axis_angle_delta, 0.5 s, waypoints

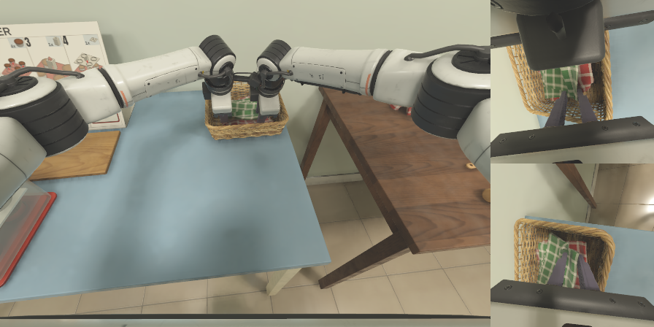R 691 -50 858, 44 5 -90, -89 -9 -44, 26. L 683 68 869, 43 4 -90, -89 -9 -44, 26. Base. Head 0 52. Camera 145 0 1299, 62 0 -79, 0 -100 0

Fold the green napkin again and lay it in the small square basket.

right position: -2.5 -0.2 10.3; rotation: -0.26 0.96 0.13 0.1
left position: -2.8 -0.3 9.1; rotation: -0.27 0.96 0.12 0.1
base: 0.0 0.0 0.0
head: -0.1 0.0
